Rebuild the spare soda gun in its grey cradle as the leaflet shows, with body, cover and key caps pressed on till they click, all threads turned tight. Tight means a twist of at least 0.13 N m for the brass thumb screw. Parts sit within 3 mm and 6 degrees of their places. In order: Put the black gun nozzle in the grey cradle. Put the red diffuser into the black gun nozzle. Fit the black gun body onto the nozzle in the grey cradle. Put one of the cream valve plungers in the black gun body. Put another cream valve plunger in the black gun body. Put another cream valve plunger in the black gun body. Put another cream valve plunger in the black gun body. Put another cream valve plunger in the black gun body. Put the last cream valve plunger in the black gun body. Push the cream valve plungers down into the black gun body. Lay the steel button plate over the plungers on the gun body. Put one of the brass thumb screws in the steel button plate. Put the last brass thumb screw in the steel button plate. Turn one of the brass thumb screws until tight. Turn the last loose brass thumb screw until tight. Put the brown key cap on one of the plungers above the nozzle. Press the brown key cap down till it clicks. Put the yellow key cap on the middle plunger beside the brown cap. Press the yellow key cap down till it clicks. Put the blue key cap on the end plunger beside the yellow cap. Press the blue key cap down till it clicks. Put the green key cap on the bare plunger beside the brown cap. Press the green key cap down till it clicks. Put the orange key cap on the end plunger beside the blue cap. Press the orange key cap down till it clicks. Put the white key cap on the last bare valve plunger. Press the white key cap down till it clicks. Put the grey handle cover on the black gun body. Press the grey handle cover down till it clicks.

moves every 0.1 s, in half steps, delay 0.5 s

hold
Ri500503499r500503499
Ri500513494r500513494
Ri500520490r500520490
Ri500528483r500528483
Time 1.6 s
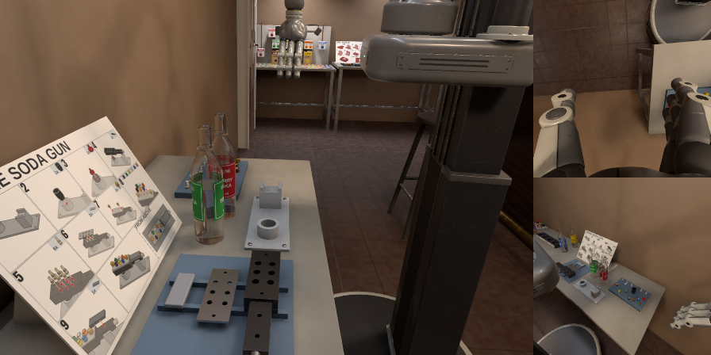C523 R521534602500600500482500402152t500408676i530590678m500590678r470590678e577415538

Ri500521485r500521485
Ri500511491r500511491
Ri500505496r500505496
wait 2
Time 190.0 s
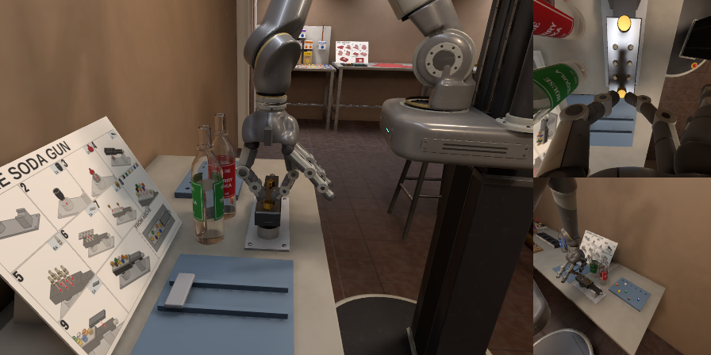C523 R500578424500600500600500503008t500483676i530625657m500514678r470625657e538433474

R500506500500612500500
R499506502500614500500
R499506502500614500500
R501504502500614500500
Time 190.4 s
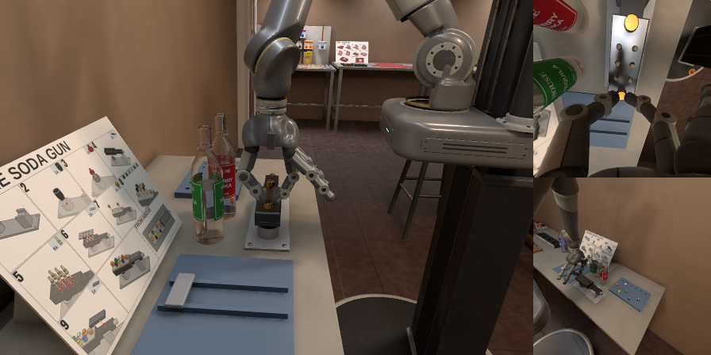C523 R500580424500600500600500492007t500483676i530625657m500514678r470625657e537434472

R500506500500616500500
R500506500500616500500
R499506502500614500500
R501506502500614500500
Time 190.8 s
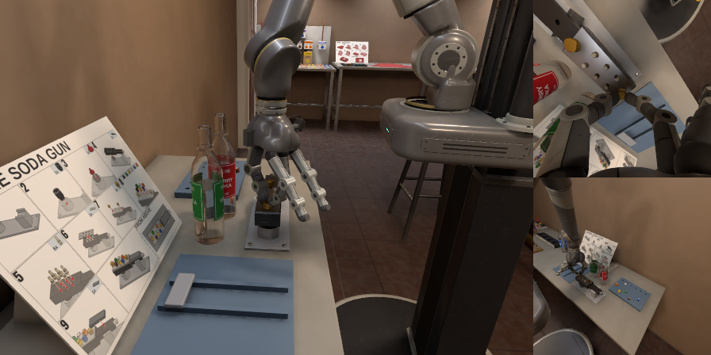C523 R499580424500600500560500420007t500484676i530625657m500514678r470625657e540431465

R502500501500594500500
R502490501500548500500
R499486502m500499500
R499490502
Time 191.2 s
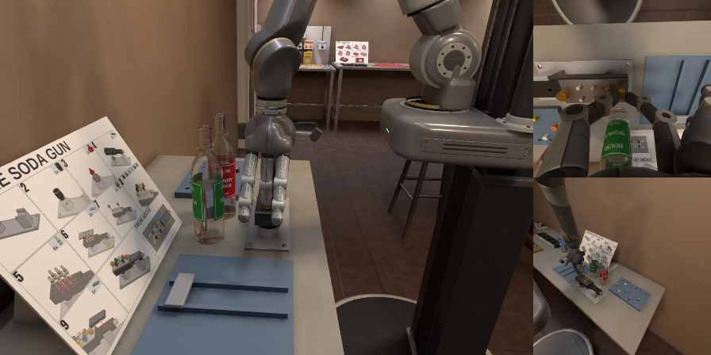C523 R499580424500600500477500403007t500484676i530625657m500514678r470625657e543429457

hold
hold
hold
R500500500500452500500
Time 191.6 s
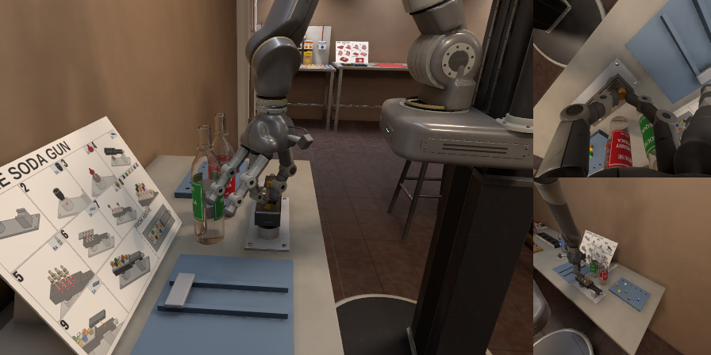C523 R500579424500600500424500435007t500484676i530625657m500515679r470625657e546427452

R500498500500404500500
R499498502500390500500
R500500500500388500500
R500502500501388498500
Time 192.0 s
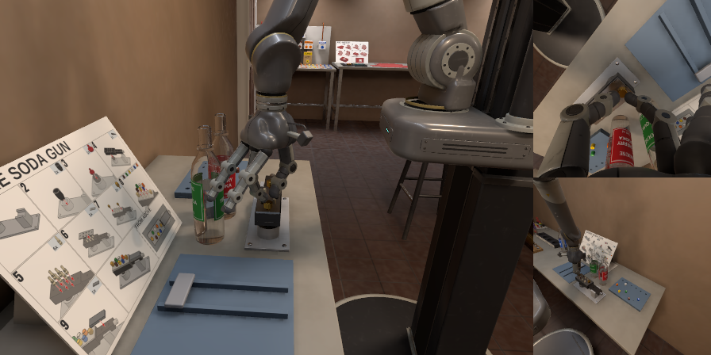C523 R500578424500600500423500436007t500484676i530625657m500514678r470625657e547427452

R500500500501388498500
R498500499500388500500
R500500500500388500500
R500500500500390500500
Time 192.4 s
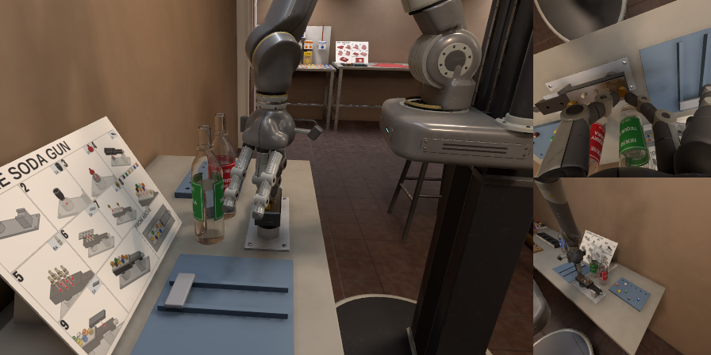C523 R500578424499600500471500404007t500484676i530625657m500514678r470625657e546427457

R500502500500394500500
R500504500500392500500
R500508500500396500500
R500512500500432500500
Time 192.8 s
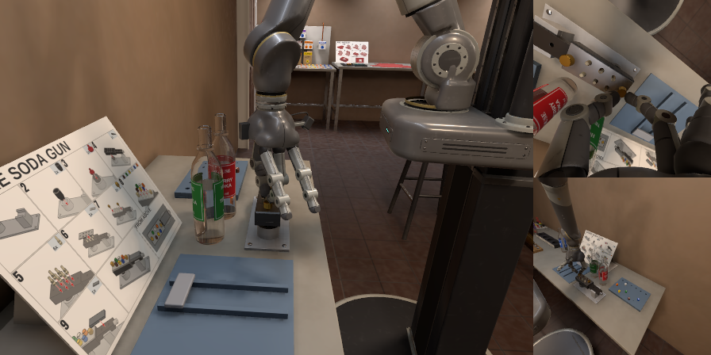C523 R500578424500600500555500417007t500484676i530625657m500514678r470625657e542429464

R502514501500482500500
R500510500500540500500
R500506500500586500500
R500506500500606500500t500499500m500501500
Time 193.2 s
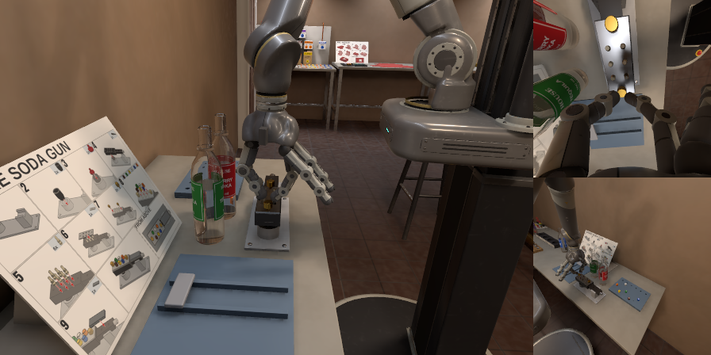C523 R500578424500600500597500476007t500484676i530625657m500514678r470625657e539432471

R500506500500610500500
R499506502500612500500
R499506502500614500500m500501501
R502504501500614500500
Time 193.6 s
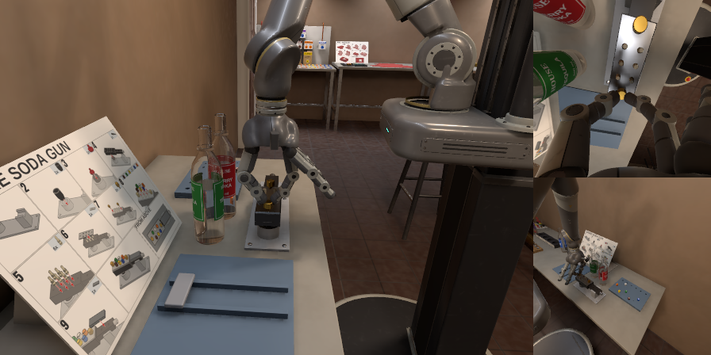C523 R500580424500600500600500504006t500484676i530625657m500513678r470625657e537434473

R502504501500616500500
R500506500500616500500
R499504502500614500500m500501502
R501504502500614500500
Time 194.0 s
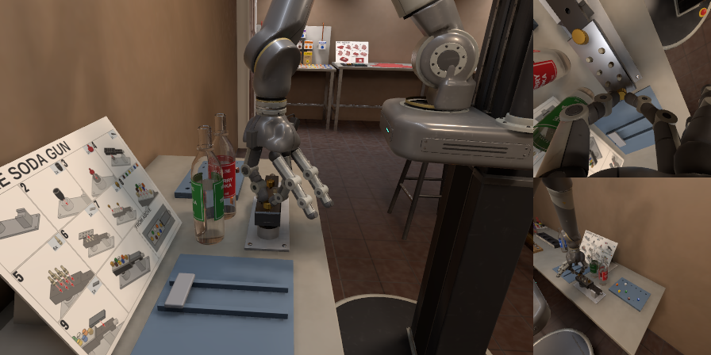C523 R499580424500600500571500430007t500484675i530625657m500514677r470625657e540431465

R502504501500614500500t500500501
R500496500500580500500m500500501
R499488502500534500500
R501486502m500499500
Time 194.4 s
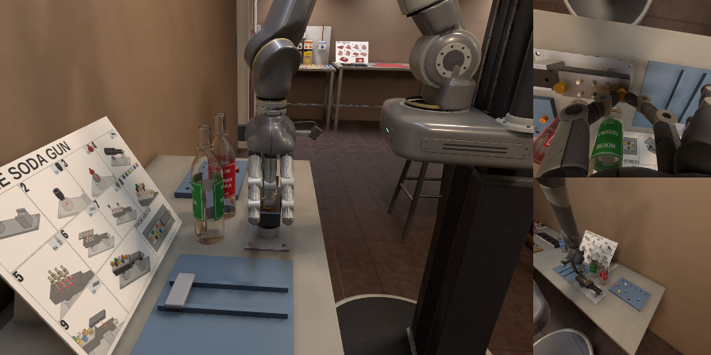C523 R499580424500600500492500400007t500483676i530625657m500514677r470625657e542429458

Rm500499499
Rt500501499
R498500499
hold
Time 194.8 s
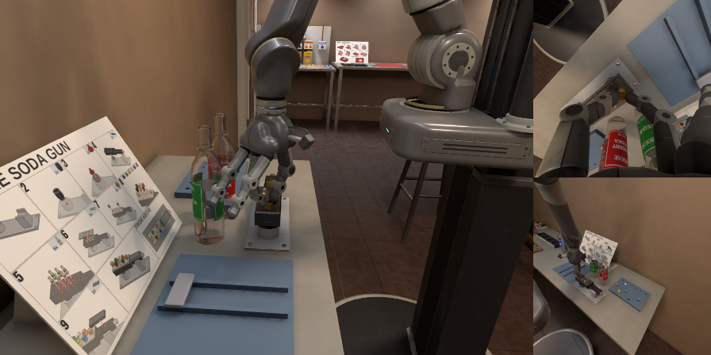C523 R500580424500600500425500433009t500483676i530625657m500515679r470625657e545427452

hold
R500500500500452500500
R500500500500404500500
R499498502500388500500
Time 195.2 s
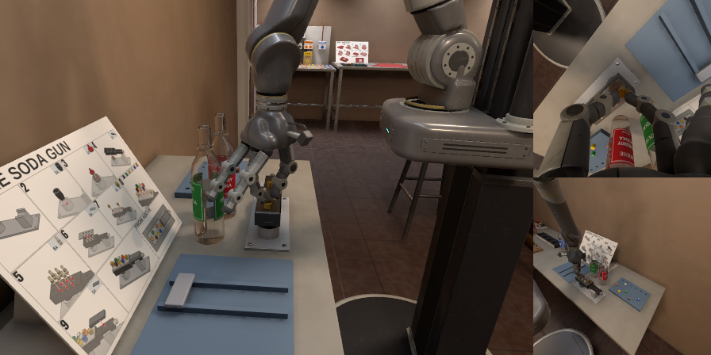C523 R500578424500600500423500436007t500483676i530625657m500514678r470625657e547427452

R500500500500388500500
R500500500500388500500
R500500500500388500500
R500500500500388500500
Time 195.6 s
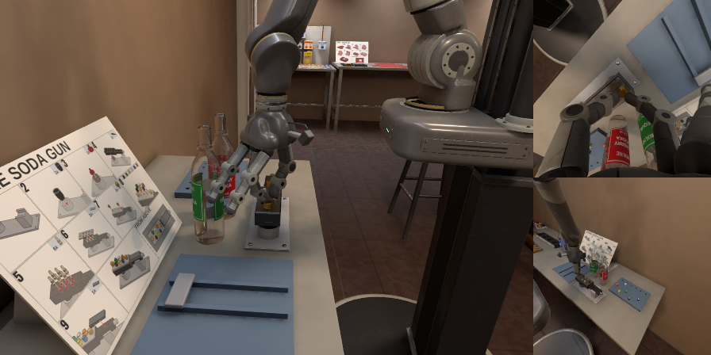C523 R500578424500600500427500432006t500484676i530625657m500514678r470625657e546427453

R500500500500388500500
R500500500500390500500
R500500500500394500500
R500504500500392500500
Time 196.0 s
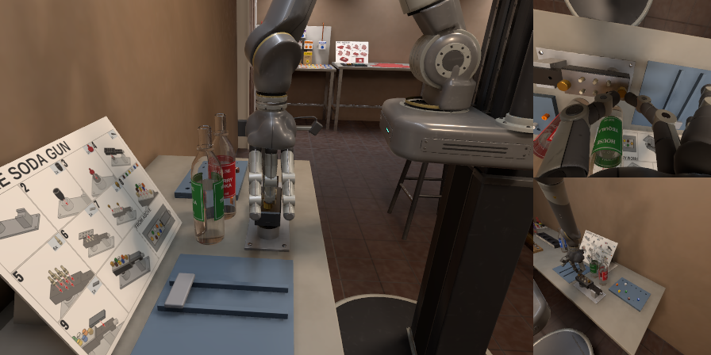C523 R500578424500600500515500401006t500484676i530625657m500514678r470625657e544428460

R498508499500396500500
R500512500500434500500
R500516500500482500500
R500510500500538500500
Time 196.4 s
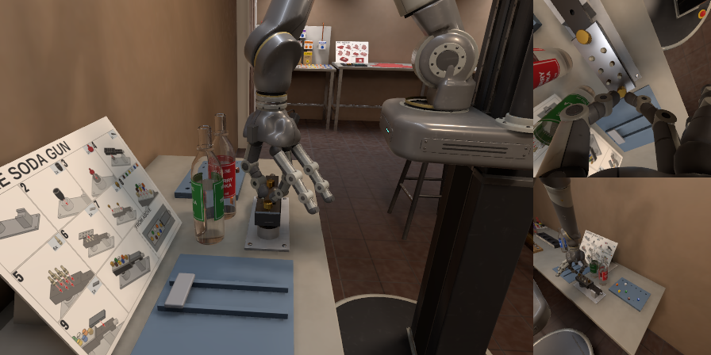C523 R500578424500600500585500448006t500484676i530625657m500514678r470625657e541430467

R500506500500584500500t500499500
R500506500500606500500
R500506500500610500500t500499501
R499506502500614500500m500501501
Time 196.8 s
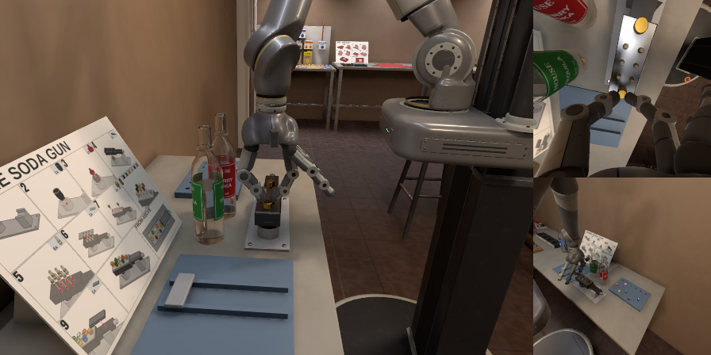C523 R499579424500600500599500516006t500484676i530625657m500514678r470625657e538434474

R499506502500614500500
R501506502500614500500
R501506502500614500500m500502502
R501506502501616498500
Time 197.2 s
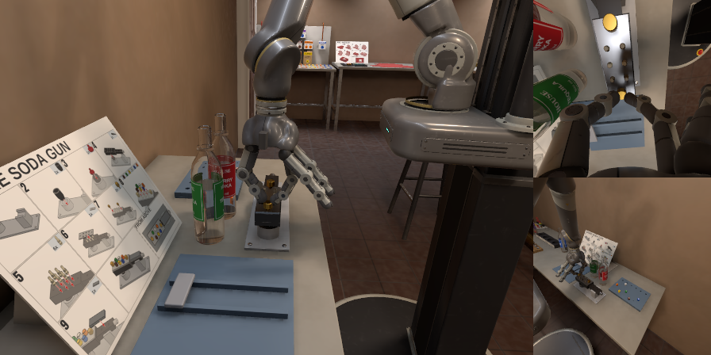C523 R500580424500600500597500476006t500484675i530625657m500513677r470625657e539432469

R499506502501616498500
R500506500500616500500
R502506501500614500500
R501498502500580500500
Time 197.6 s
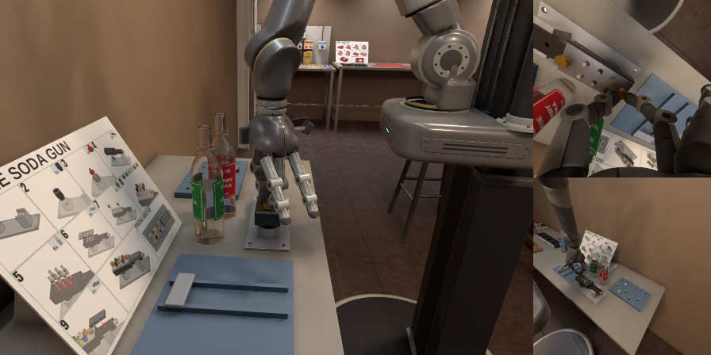C523 R499580424499600500536500407006t500484676i530625657m500514677r470625657e542430461

R501488502500534500500
R502488501
Rm500499500
Rm500499499
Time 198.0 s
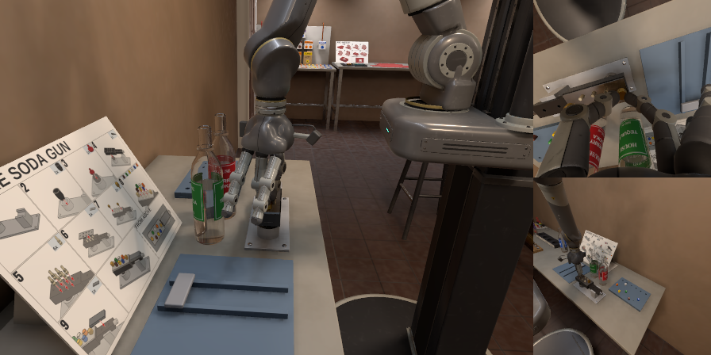C523 R499580424500600500461500408007t500484676i530625657m500514678r470625657e544428454

hold
hold
R500498500500466500500
R500498500500418500500
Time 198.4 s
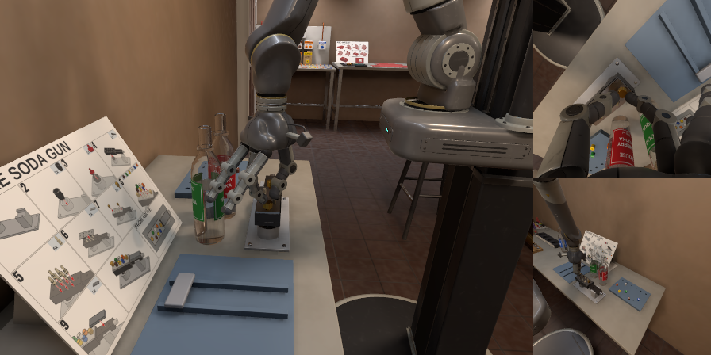C523 R500578424500600500423500436009t500483676i530625657m500515679r470625657e547427451

R499498502500394500500
R499500502500388500500
R500500500500388500500
R500500500500388500500
